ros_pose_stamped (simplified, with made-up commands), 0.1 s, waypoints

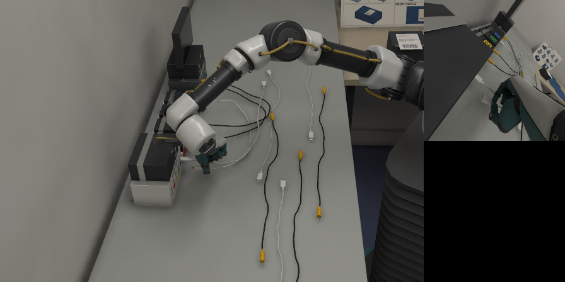R 450 -520 889, -3 4 -100, -86 -51 1, 0, tips 16 38 108, 20 52 109, 7 44 69, -10 41 61, -22 40 55. Base. Camera 1237 204 1815, -59 -52 -62, -61 79 -8
pose: {position: {x: 0.4504, y: -0.5199, z: 0.8890}, orientation: {x: -0.868, y: 0.496, z: 0.024, w: 0.007}}
gripper: {position: 0.0000}
thumb: {thumb_x: 0.0159, thumb_y: 0.0384, thumb_z: 0.1075}
index: {index_x: 0.0195, index_y: 0.0519, index_z: 0.1093}
middle: {middle_x: 0.0068, middle_y: 0.0441, middle_z: 0.0691}
ring: {ring_x: -0.0099, ring_y: 0.0410, ring_z: 0.0613}
little: {little_x: -0.0215, little_y: 0.0396, little_z: 0.0554}
base: {forward: 0.0000, left: 0.0000, turn_left: 0.000}

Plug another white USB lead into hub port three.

pose: {position: {x: 0.4504, y: -0.5201, z: 0.8888}, orientation: {x: -0.868, y: 0.496, z: 0.024, w: 0.007}}
gripper: {position: 0.0011}
thumb: {thumb_x: 0.0189, thumb_y: 0.0494, thumb_z: 0.1015}
index: {index_x: 0.0215, index_y: 0.0409, index_z: 0.1023}
middle: {middle_x: 0.0068, middle_y: 0.0441, middle_z: 0.0671}
ring: {ring_x: -0.0099, ring_y: 0.0411, ring_z: 0.0609}
little: {little_x: -0.0213, little_y: 0.0396, little_z: 0.0551}
base: {forward: 0.0000, left: 0.0001, turn_left: 0.000}
